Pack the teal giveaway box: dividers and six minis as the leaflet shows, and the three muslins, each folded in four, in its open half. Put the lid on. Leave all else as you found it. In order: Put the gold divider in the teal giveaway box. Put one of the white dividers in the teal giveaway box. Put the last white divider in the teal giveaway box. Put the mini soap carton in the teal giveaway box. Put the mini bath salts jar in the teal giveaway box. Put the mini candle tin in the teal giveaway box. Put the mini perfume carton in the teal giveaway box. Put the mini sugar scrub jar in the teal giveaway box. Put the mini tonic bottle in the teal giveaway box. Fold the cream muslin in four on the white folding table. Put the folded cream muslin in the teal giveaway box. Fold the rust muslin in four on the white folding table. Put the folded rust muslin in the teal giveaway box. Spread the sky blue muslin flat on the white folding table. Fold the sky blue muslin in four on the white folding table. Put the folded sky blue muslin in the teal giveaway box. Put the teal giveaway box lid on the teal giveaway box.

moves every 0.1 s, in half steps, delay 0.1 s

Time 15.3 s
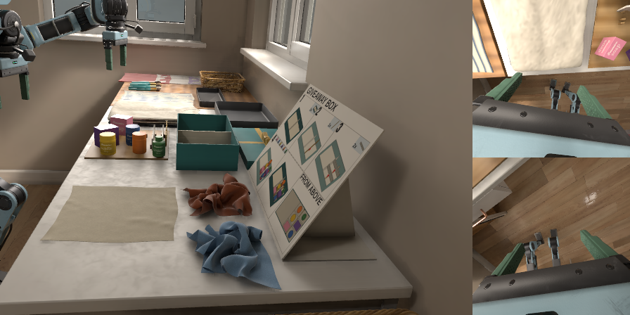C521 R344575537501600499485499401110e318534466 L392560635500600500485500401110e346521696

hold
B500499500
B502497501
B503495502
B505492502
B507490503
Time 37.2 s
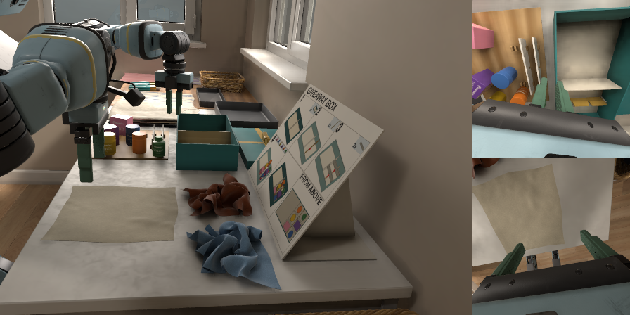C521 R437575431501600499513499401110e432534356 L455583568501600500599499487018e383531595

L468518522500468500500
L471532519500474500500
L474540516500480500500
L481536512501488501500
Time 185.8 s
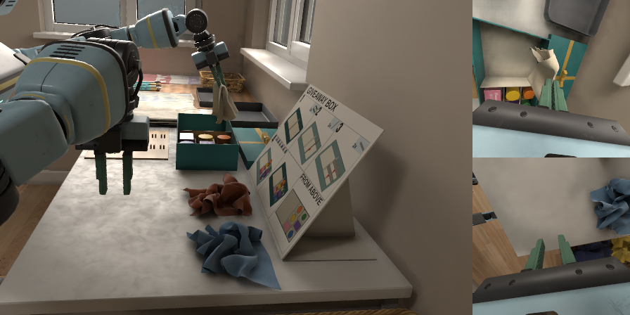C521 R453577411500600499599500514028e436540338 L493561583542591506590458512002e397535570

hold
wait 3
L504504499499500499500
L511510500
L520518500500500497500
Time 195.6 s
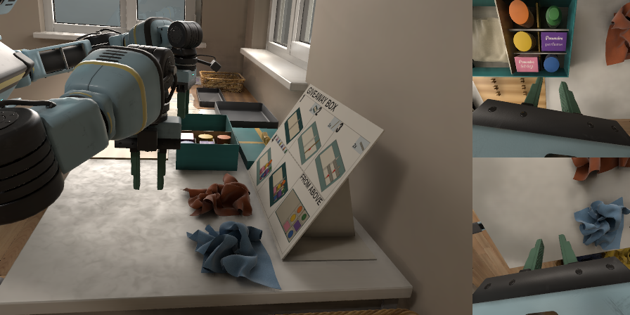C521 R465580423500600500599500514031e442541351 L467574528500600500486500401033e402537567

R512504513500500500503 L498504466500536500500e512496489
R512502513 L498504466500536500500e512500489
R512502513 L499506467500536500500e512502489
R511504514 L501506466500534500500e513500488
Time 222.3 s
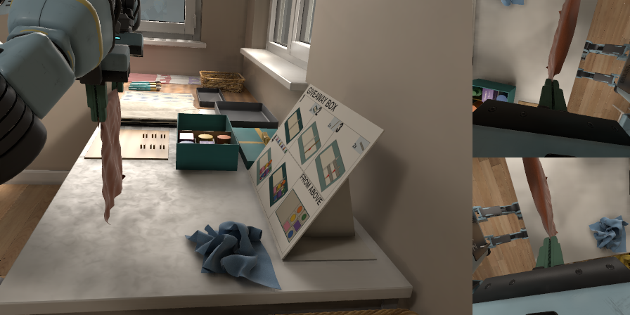C521 R441551430497597524599500513002e438530348 L434550485503597476401500487002e404529563

hold
hold
hold
hold
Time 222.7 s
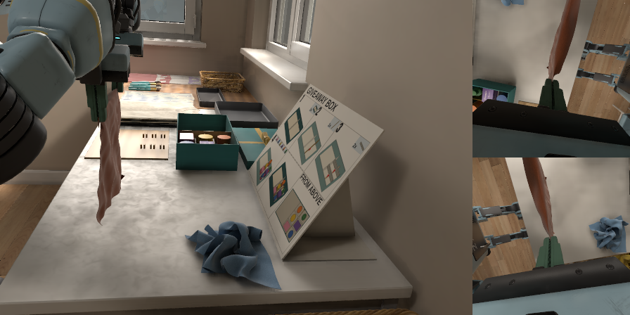C521 R441551430497597524599500513002e438530348 L434550485503597476401500487002e404529563

hold
hold
hold
hold
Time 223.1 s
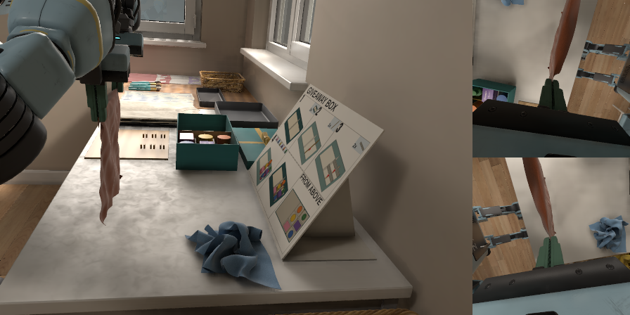C521 R441551430497597524599500513002e438530348 L434550485503597476401500487002e404529563

hold
hold
hold
hold
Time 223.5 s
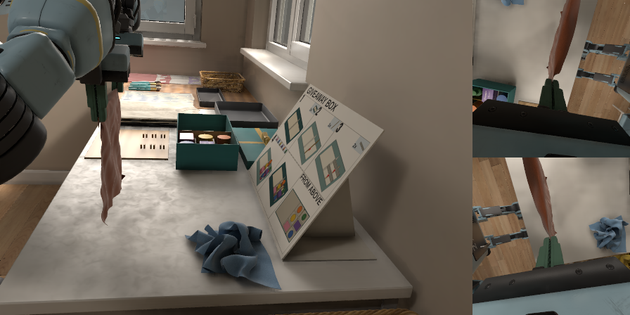C521 R441551430497597524599500513002e438530348 L434550485503597476401500487002e404529563

hold
hold
hold
hold
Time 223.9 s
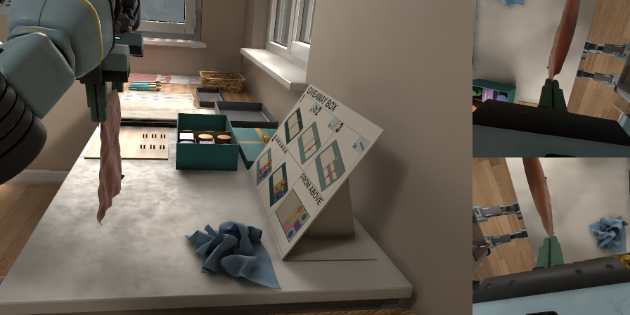C521 R441551430497597524599500513002e438530348 L434550485503597476401500487002e404529563

hold
hold
hold
hold
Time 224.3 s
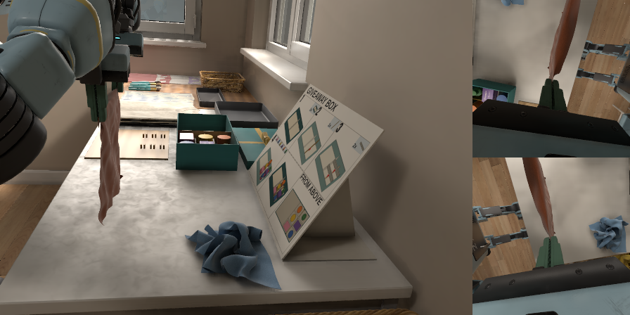C521 R441551430497597524599500513002e438530348 L434550485503597476401500487002e404529563

hold
hold
hold
hold
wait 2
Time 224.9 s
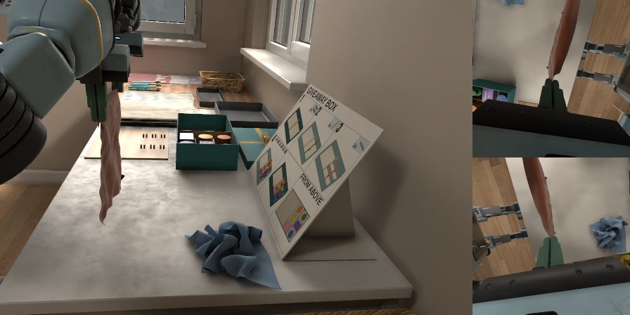C521 R441551430497597524599500513002e438530348 L434550485503597476401500487002e404529563

hold
hold
R499506501 L497506503
R499514504501500501500 L498512507
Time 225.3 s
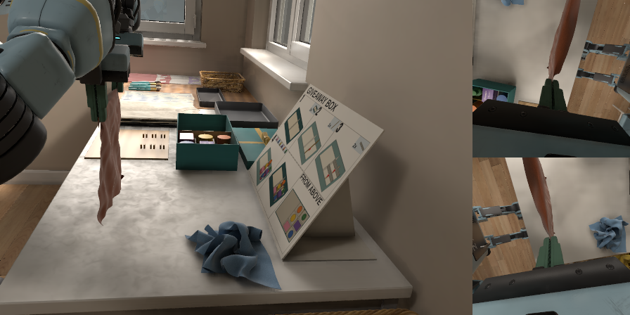C521 R441551430497597524599500513002e438530348 L434550485503597476401500487002e404529563

R504526510 L503520511501500499500
R511534514 L510528516e490510513
R518538516 L519534517
R527538516 L528534518
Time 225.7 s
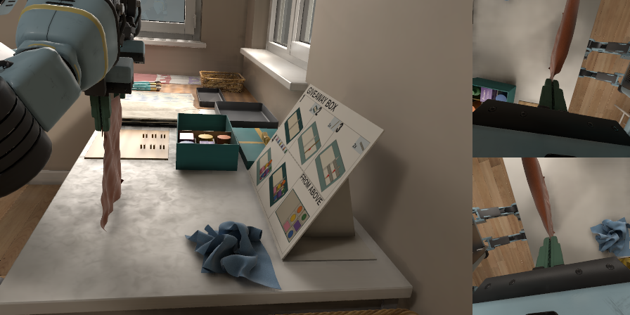C521 R442557433496597524599500513002e439533348 L435555488503597476401500487002e402532565

R535536516 L535534516
R539534515 L539534515
R541534514 L541534514
R539534512 L541534514
